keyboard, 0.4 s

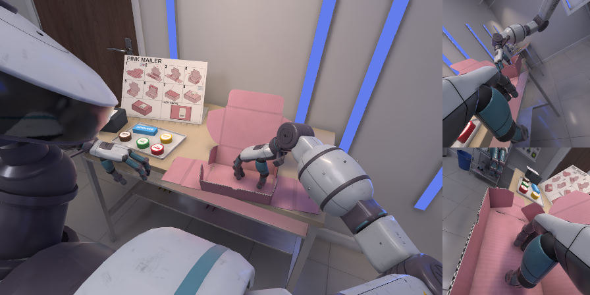R 127 622 684, 0 100 0, -81 0 58, 59, tips 22 19 154, 30 99 155, 6 98 154. L -289 626 680, 41 91 -1, -91 41 7, 71, tips 21 -13 154, 30 -104 155, 6 -107 154. Base. Camera 1445, 2 58 82, 100 -4 0

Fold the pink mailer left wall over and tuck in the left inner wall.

R> x1 index 1 -2 0 L> d2 f6 s1 l2 z5 thumb 0 -1 0 index 0 -1 0
